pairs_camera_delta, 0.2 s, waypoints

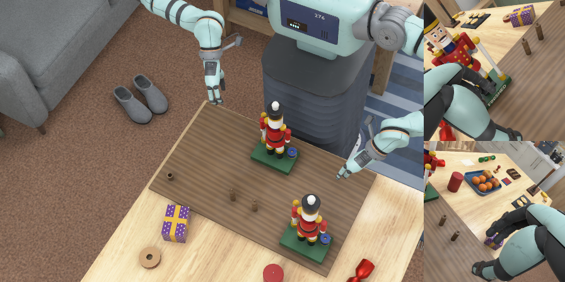R 26 -136 1734, 27 55 79, -26 83 -49, 37, tips 12 15 105, 20 64 106, 5 64 106. L 397 85 1750, -8 33 94, 76 -59 27, 41, tips 12 -3 105, 13 -76 106, 6 -36 62. Base. Camera 1755, -9 -51 -85

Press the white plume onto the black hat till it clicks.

R: position x=-21 y=+9 z=+51 rotation rx=-0.3 ry=+0.2 rz=-1.9 grip=-1 thumb thumb_x=+0 thumb_y=+0 thumb_z=+0 index index_x=+0 index_y=+0 index_z=+0 middle middle_x=+0 middle_y=+0 middle_z=+0 | L: position x=+0 y=+0 z=+0 rotation rx=+0.0 ry=+0.1 rz=+0.0 thumb thumb_x=+0 thumb_y=+0 thumb_z=+0 index index_x=+0 index_y=+0 index_z=+0 middle middle_x=+0 middle_y=+0 middle_z=+0 | base forward=+0 left=+0 turn_left=+0.0
